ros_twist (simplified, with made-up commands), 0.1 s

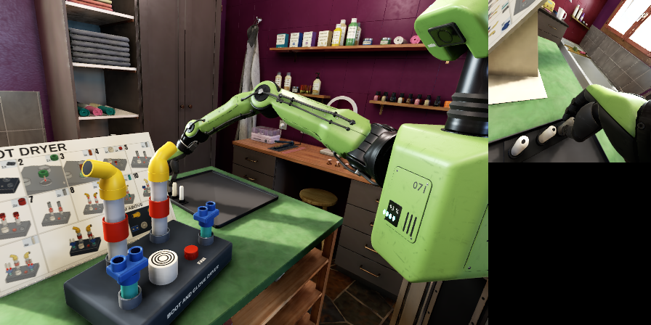R 564 -591 54, 0 1 -100, 99 -15 0, 8, tips 16 36 124, 24 58 125, 6 60 125, -10 40 63. Base. Camera 477 343 431, -19 -94 -30, -98 18 7

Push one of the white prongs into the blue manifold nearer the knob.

twist: {linear: {x: -0.001, y: 0.000, z: 0.091}, angular: {x: 0.01, y: 0.00, z: 0.27}}
gripper: {position: 0.000}
thumb: {thumb_x: 0.000, thumb_y: 0.000, thumb_z: 0.000}
index: {index_x: 0.000, index_y: 0.000, index_z: 0.000}
middle: {middle_x: 0.000, middle_y: 0.000, middle_z: 0.000}
ring: {ring_x: 0.000, ring_y: 0.000, ring_z: -0.013}
cmd_vel: {linear: {x: 0.000, y: 0.000}, angular: {z: 0.00}}
